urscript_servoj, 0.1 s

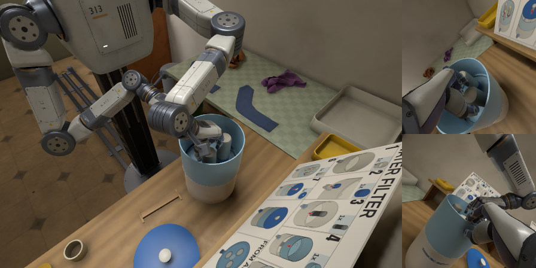R joints 9 18 -66 131 -44 -77 55, 407 20 267, 56 10 -82, 81 15 57, 0, tips 16 39 124, 24 54 125, 7 53 125, -10 43 56, -22 42 51. L joints 82 -1 -97 72 71 -115 157, 536 2 262, 0 0 -100, -8 -100 0, 36, tips 15 -12 125, 15 -82 125, 6 -43 74, -10 -41 66, -21 -39 59. Torso joints 864. Base. Camera 803 -268 781, -49 44 -75, 68 73 -2
servoj([0.1619, 0.3091, -1.1497, 2.2784, -0.7628, -1.3415, 0.9661]) # right
rq_move(255) # right
set_thumb([0.016, 0.039, 0.124]) # right
set_index([0.024, 0.054, 0.125]) # right
set_middle([0.007, 0.053, 0.125]) # right
set_ring([-0.010, 0.043, 0.056]) # right
set_little([-0.022, 0.042, 0.051]) # right
servoj([1.4248, -0.0246, -1.7007, 1.2485, 1.2318, -2.0055, 2.7472]) # left
rq_move(159) # left
set_thumb([0.015, -0.012, 0.125]) # left
set_index([0.015, -0.082, 0.125]) # left
set_middle([0.006, -0.043, 0.074]) # left
set_ring([-0.010, -0.041, 0.066]) # left
set_little([-0.021, -0.039, 0.059]) # left
set_torso([0.864])
set_base([0.000, 0.000, 0.0000])

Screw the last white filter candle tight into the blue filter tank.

servoj([0.1612, 0.3111, -1.1508, 2.2772, -0.7681, -1.3367, 0.9701]) # right
set_thumb([0.017, 0.057, 0.117]) # right
set_index([0.022, 0.047, 0.123]) # right
set_middle([0.005, 0.044, 0.120]) # right
set_little([-0.021, 0.042, 0.051]) # right
servoj([1.4192, -0.0310, -1.6949, 1.2315, 1.2385, -2.0139, 2.7651]) # left
set_thumb([0.015, -0.011, 0.124]) # left
set_index([0.015, -0.083, 0.125]) # left
set_ring([-0.010, -0.041, 0.065]) # left
set_little([-0.022, -0.039, 0.059]) # left
